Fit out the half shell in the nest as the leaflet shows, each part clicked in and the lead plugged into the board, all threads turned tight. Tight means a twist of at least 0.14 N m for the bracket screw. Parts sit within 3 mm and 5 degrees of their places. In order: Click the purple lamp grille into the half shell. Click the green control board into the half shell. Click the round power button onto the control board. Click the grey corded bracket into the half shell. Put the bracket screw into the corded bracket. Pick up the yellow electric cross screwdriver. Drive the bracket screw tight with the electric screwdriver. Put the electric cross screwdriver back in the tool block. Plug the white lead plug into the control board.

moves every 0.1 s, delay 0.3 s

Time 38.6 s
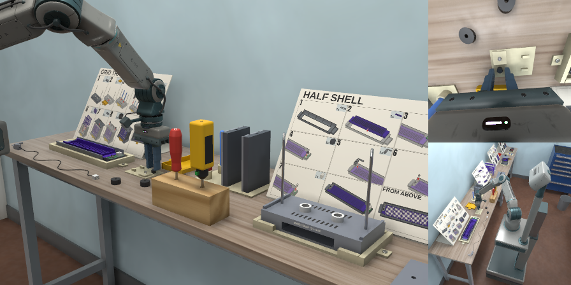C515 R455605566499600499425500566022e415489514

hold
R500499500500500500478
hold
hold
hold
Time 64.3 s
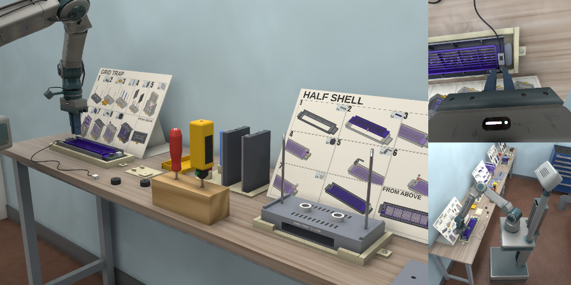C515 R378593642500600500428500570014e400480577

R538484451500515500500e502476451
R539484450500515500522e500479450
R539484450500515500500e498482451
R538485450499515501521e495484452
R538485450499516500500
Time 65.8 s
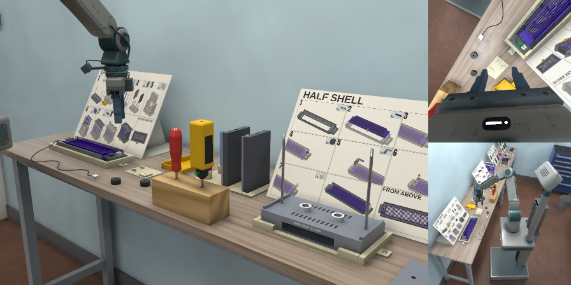C515 R435567568500600500500500600058e391458509

R539485450499515500504
R538484451499515500500
R538485451500515500505
R538484450500515500500
R539485450500515500503
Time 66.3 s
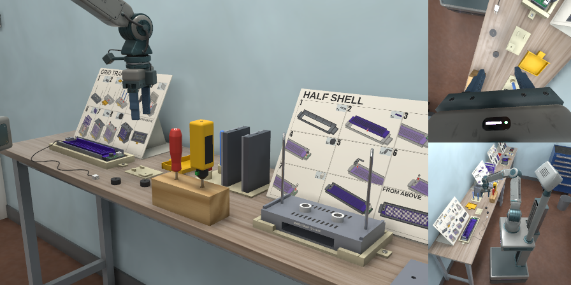C515 R455559541500600500528500596067e389461499

R539485451500515499500e511522490
R538485451499515499500e514526493
R536487451499513500500e517527500
R535490456500511500500
R531494463500507499500
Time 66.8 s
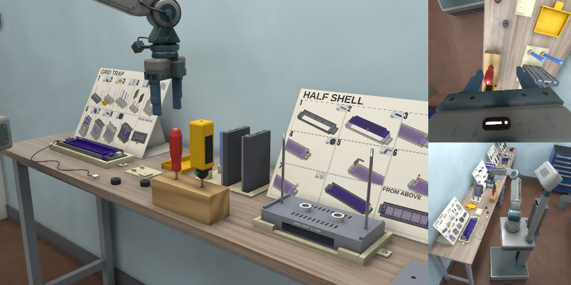C515 R478550512500600500556500583075e394472494

R525498469499504499500
R516500479
R510501488
R505500495
hold
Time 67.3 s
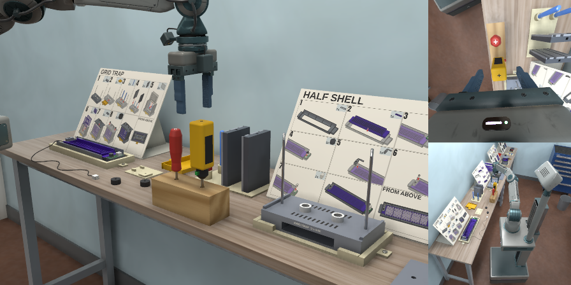C515 R492547493500600501566500575075e404487499

hold
hold
hold
R500503500500500500487
R500506500
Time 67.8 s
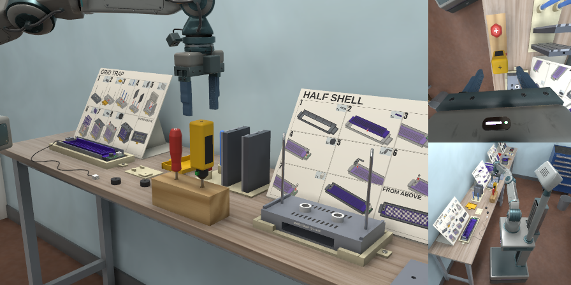C515 R493547492500600500566500576075e406489500

R500513500500500501500
R500518500
R500524501
R500527500
R500526500
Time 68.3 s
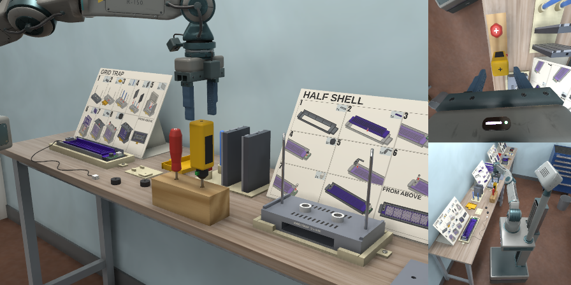C515 R493552492499600500566501576062e406491499

R500522500
R500516500
R499510500
hold
hold
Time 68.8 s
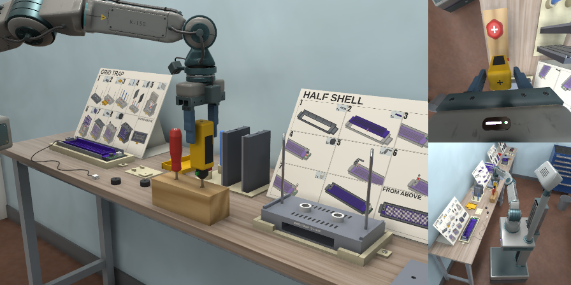C515 R493565492499600500566501576062e407496497

hold
R500500500500499500460
R500500500500499500460
R500500500500500500460
R500500501500500500490
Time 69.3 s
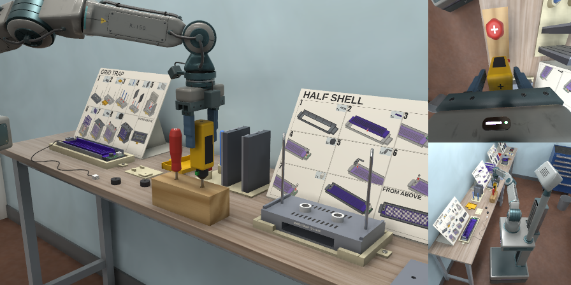C515 R493565492499600500565500576053e407496497

R500500501500500500490
R500500501500500500490
R500500500
hold
R500500500
hold
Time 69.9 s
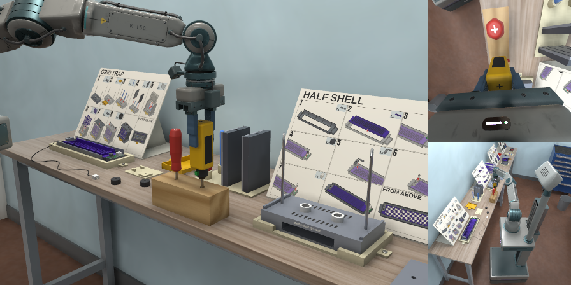C515 R493565492499600500565501576042e407496497

hold
R500496500
R500490500
R500480500
R500472500
R500465501
R500463501
R497463505
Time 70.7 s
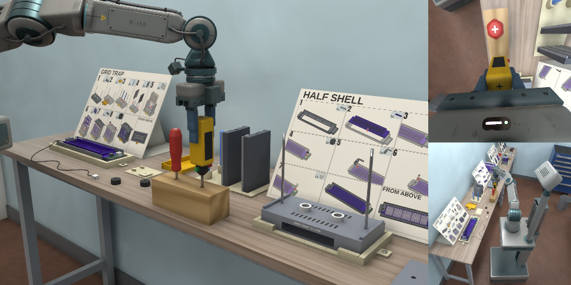C515 R493560492499600500565501576042e406494498

R493468510
R486474521
R480481532e482469489
R473488543
R469493550
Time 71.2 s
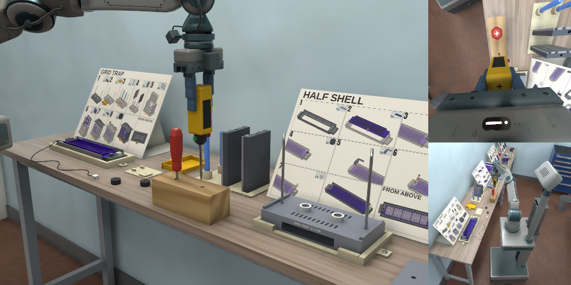C515 R492543495499600500565501576042e403483499

R466495553
R465495553
R464496552
R462498551
R460499550
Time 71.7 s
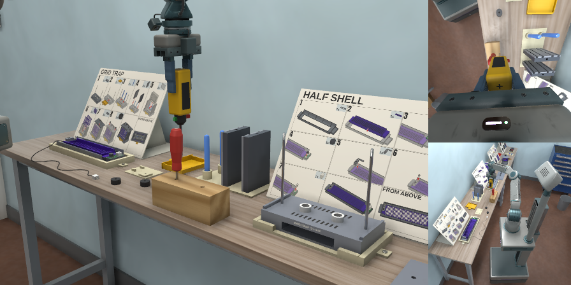C515 R477538519500600499565501576042e392466497

R459500548
R458501547
R458502547
R458501548
R458501548
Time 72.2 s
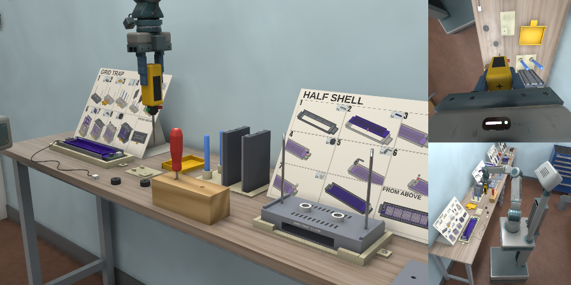C515 R456538546500600499565501576042e384453502

R458501547
R458501547
R458501547
R457501547501500501500
R457501546
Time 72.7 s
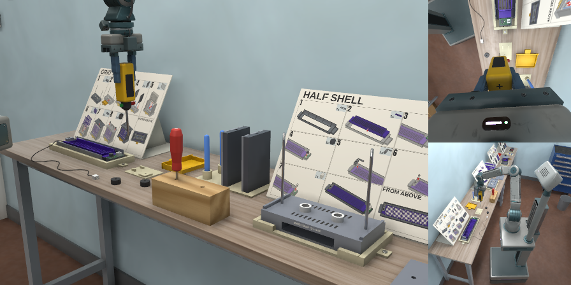C515 R433539571500600499565501576042e379445513

R458501546
R458501547
R458501547
R457501547
R457501547
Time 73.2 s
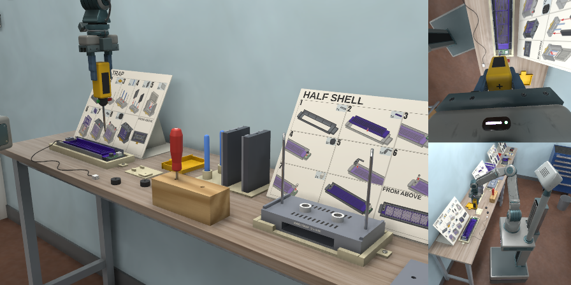C515 R411541596499600500565501576042e378441528

R458501547
R459502546
R463502546
R469502545
R477504541
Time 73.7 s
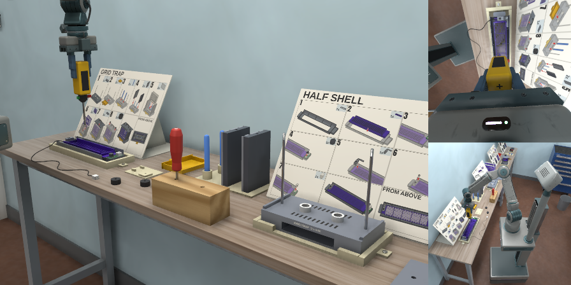C515 R389542621500600499565501576042e377441548

R484507536500500500500
R491511527
R496514518
R499516508
R500516502
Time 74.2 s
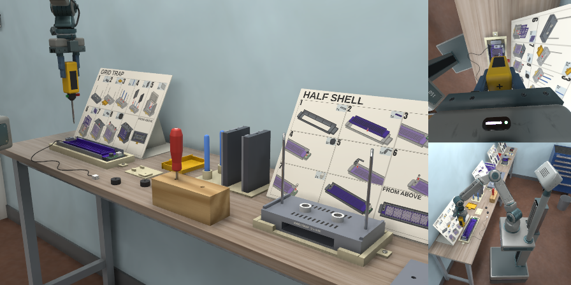C515 R375546644500600499565501576042e379448567

R499512500
R500507500
hold
R500500499
hold
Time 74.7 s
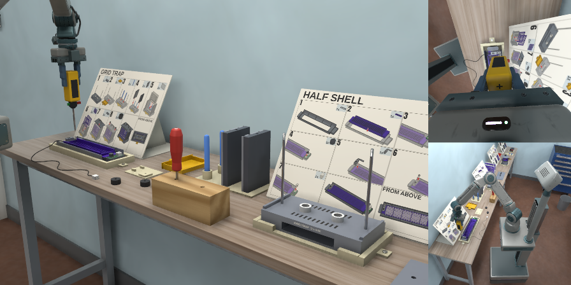C515 R375553647500600499565501576042e382452571

hold
hold
R500501500
R499504499500500499500
R499507499
R499507499499500499500
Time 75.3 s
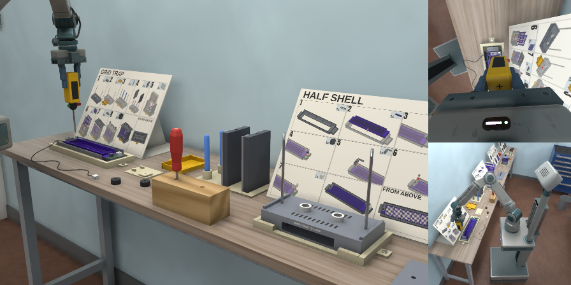C515 R375554646500600499565501576042e382452571

R499506499
R500505500
R500505500
R500504500
R500505499
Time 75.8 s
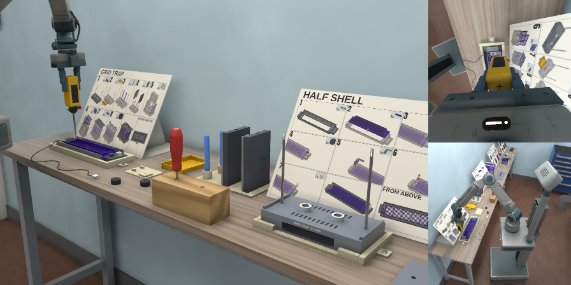C515 R375558646501600499565500576042e382453573

R500506500
hold
hold
R501506499
hold
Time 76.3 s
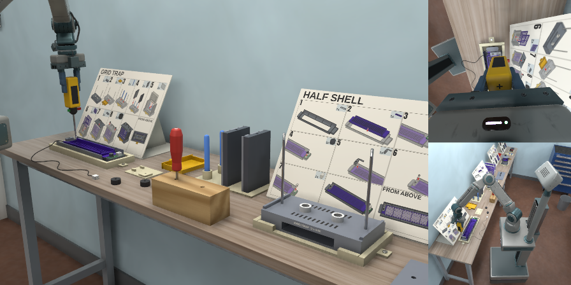C515 R375558646501600499565500576042e382453573

hold
R500506500
hold
hold
hold
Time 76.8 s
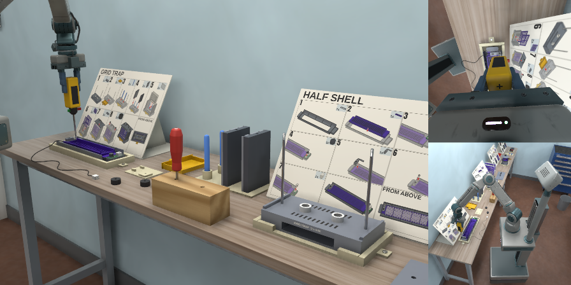C515 R375558646501600499565500576042e382453573

R500506499
hold
hold
R501506500
hold
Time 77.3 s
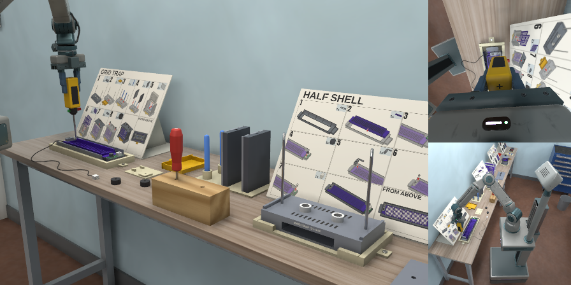C515 R375558646501600499565500576042e382453573

hold
hold
R500506499
hold
hold
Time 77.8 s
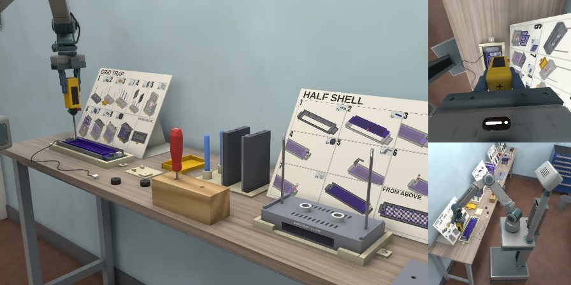C515 R375559646501600499565500576042e382454573

hold
hold
hold
hold
hold
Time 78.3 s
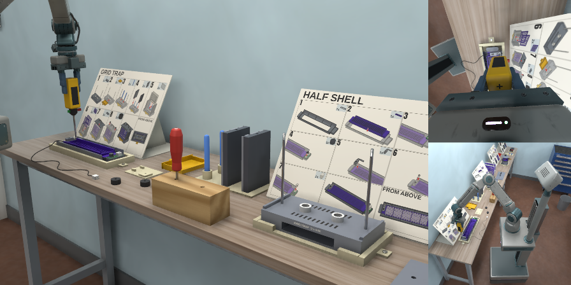C515 R375559646501600499565500576042e382453573

hold
hold
hold
hold
hold
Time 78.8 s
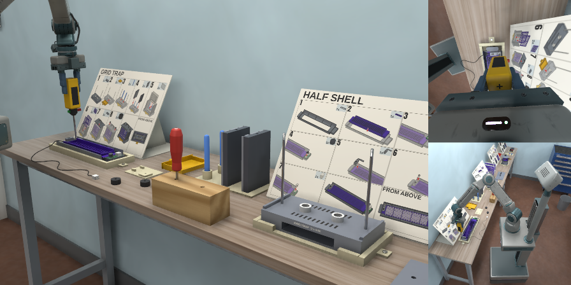C515 R375559646501600499564500577042e382454573

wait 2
R501504500
R501502500500500501500
R500501500500496500500
R500499499500492500500
R500497499500491500500
R500493500500494500500
R500490500500497500500
R499490500
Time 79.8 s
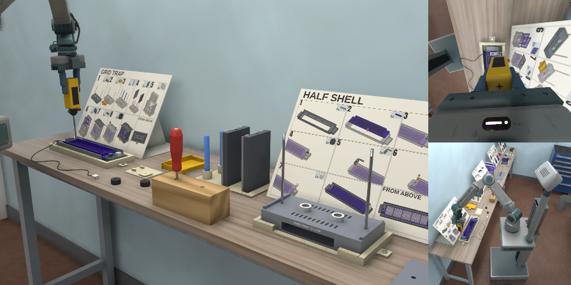C515 R375559646501600499556500583042e383454572

R500494500
R500497500
hold
hold
R500495500
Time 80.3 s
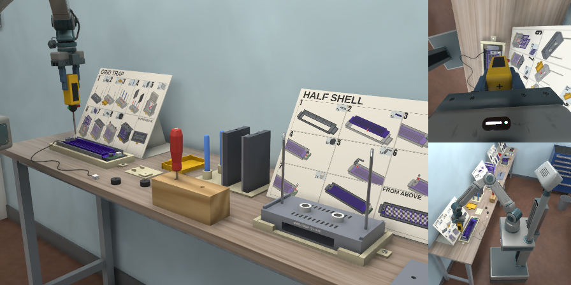C515 R375555646501600499554500584042e383453571

R501490499
R506485493
R512483485
R522484474
R530487466500501500500
R537490457500502500500
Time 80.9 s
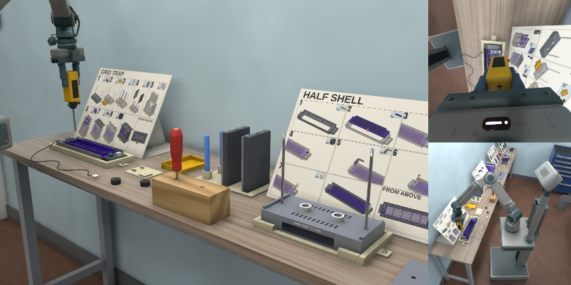C515 R376551644501600499554500584042e382450567

R540493453500502500500
R542495450500502500500
R542495451
R543495451500502500500
R542495451
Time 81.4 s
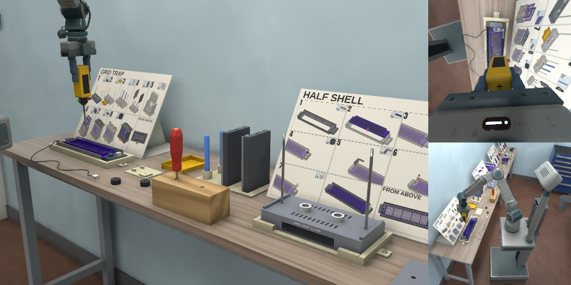C515 R394546623501600499556500583042e382444545

R542495451499502500500
R542495450
R543495450500502499500
R543495451500502499500
R542495451
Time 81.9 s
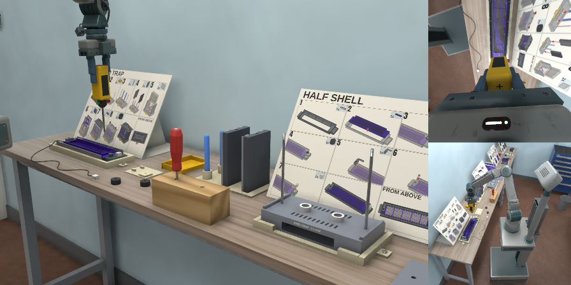C515 R416543597500600499559501581042e382444526

R541495451500502500500
R542495451500502500500
R542495451500502500500
R542495451
R542495450499502499500
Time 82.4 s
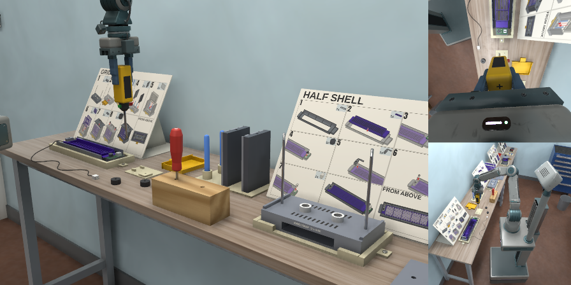C515 R439541571501600500561500579042e383449511

R542494451
R541495452500502500500
R542495452
R542495452500501499500
R541496454500501499500
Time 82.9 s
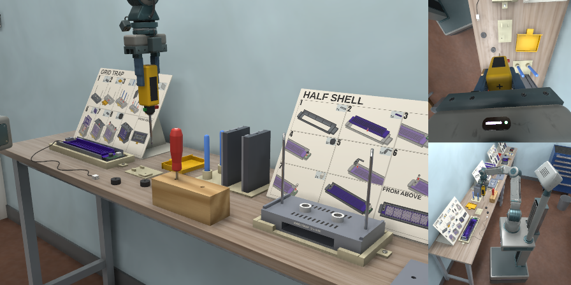C515 R463538542500600499564500577042e388458502

R540497456
R539498458
R535499459
R526501460499500499500
R517504459
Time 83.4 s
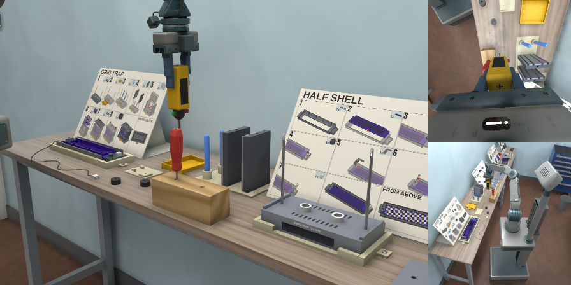C515 R483537519500600500565500576042e399474500

R508507461
R503510467
R500512476
R499513485
R499510493
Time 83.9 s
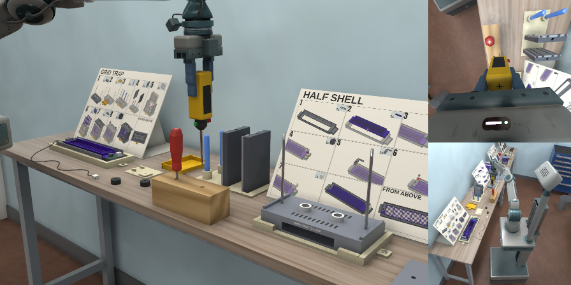C515 R493540498501600500565500576042e405486501

R500506499
R500502501
R500500501
hold
hold
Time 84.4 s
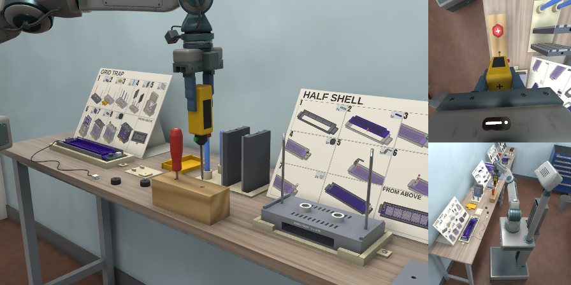C515 R493546492501600500565500576042e405489498

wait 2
R499500500
R499502500
R499505500
R500508500
R500510500
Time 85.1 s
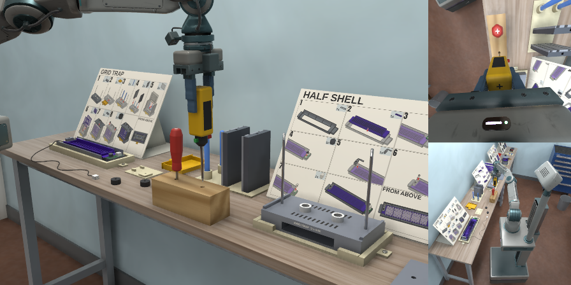C515 R493546492501600500565500576042e405489498

R500512500
R499515500
R499518500
R500521500
R500523500
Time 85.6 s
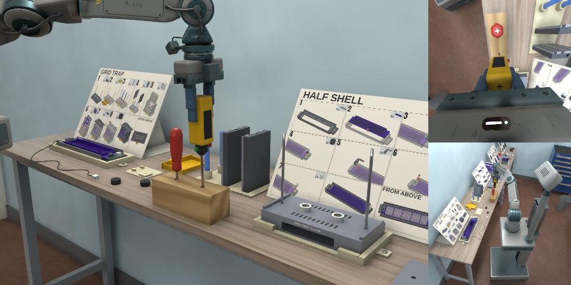C515 R493554492501600500565500576042e405491497

R500520500
R499515500
R499508500
R499503500
hold
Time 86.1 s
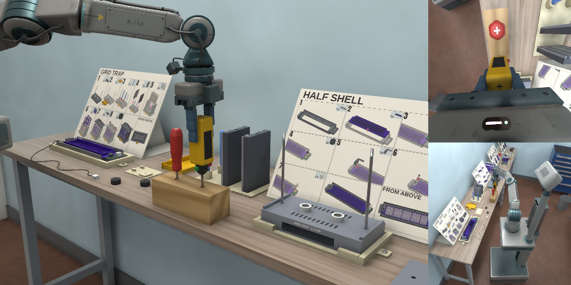C515 R493564492501600500565500576042e405495495

hold
R500500501500500500518
hold
hold
hold
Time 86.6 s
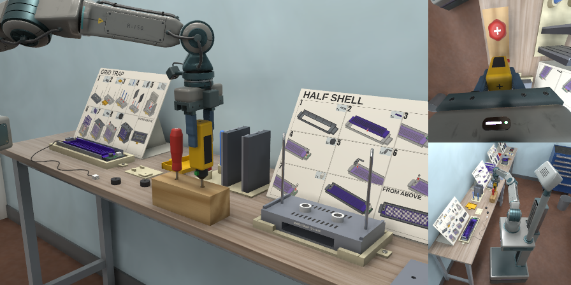C515 R493565492501600500565500576060e405496494

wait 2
R496495503
R492489506499500500500
R485479512499500499500
R478472518499500499500e479460491
R471466523499500498500e474452493
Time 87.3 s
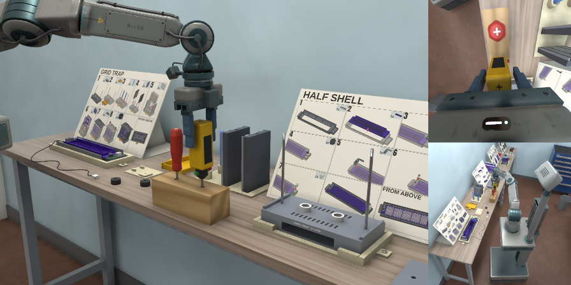C515 R492564493501600500565500576060e404493493

R467466526498500498500
R465477528497500497500
R464492528497500496500
R462509528496500494500
R460521529495500493500
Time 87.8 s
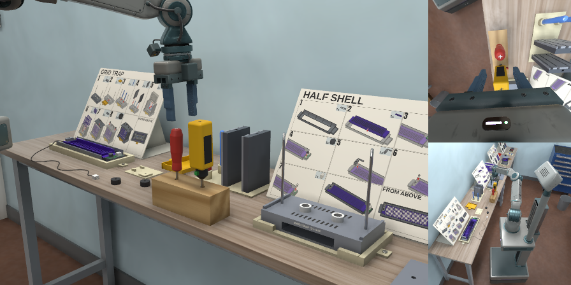C515 R478549504505600496565500576060e390469490

R458528529494499493500
R458530529494499493500
R458530529493499493500e496485515
R458530529493500493497e502497508
R459531529494500492500e509504508
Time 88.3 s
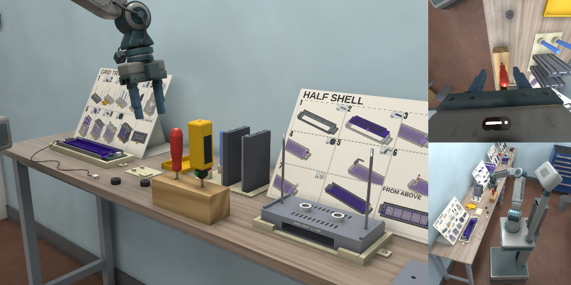C515 R458557519517598486564500577060e380453496

R459531529494500492489e516510509
R460531530493499492500e526516515
R463531531492499491490e536530515
R465532532491500490500e546549514
R467532533491500489500e552567516
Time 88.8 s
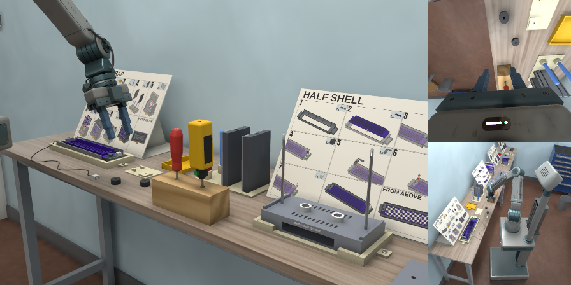C515 R435573535531591474563500577046e386456502

R471531531492500490500e547566531
R476530527493500492500
R483527518494500494500
R489523511496500496500
R495516504498500498500
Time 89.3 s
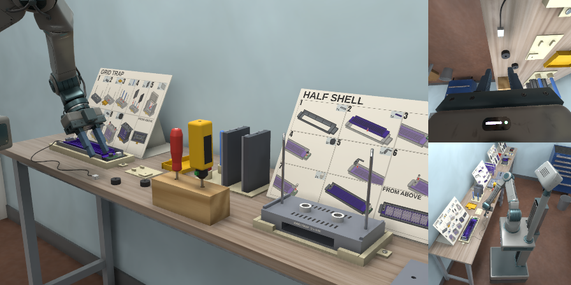C515 R419590552547580462563500578036e410485516

R498510501
hold
hold
R500500500
hold
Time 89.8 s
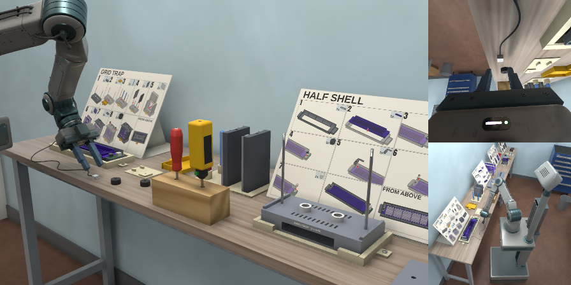C515 R414599556551575458562501578036e414495524

hold
R500502501500501500490
R500505501500502499500
R501508502500503499500
R501510502500503499500
R500511502500503499500
R500510501
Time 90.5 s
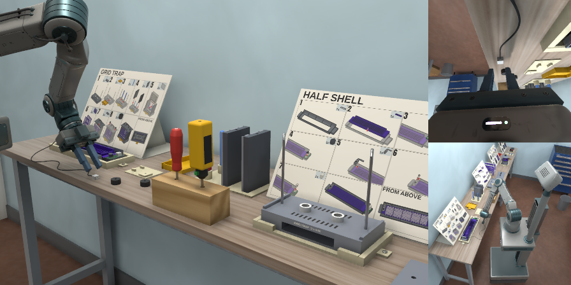C515 R415601556551575457564500576026e415498525

R500507500
R500504500
R500502500
hold
hold
